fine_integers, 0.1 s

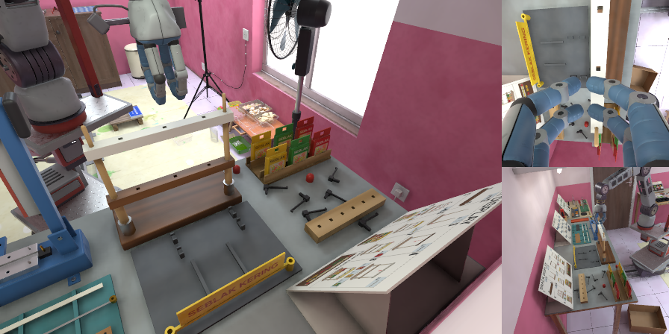R 874 -37 355, 9 -5 -99, -88 47 -11, 5, tips 19 -12 145, 18 9 144, -18 10 144, -18 -10 144. Base. Camera 1247 -363 572, -39 66 -64, 86 52 1
87439,-3678,35454,-15873,26429,-1391,514,1859,-1207,14476,1842,907,14425,-1842,1003,14447,-1842,-1024,14443,0,0,0

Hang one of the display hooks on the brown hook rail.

87439,-3756,35465,-15872,26437,-1377,1040,1859,-1407,14676,1842,1407,14625,-1842,1404,14647,-1842,-1424,14643,3560,-1895,352
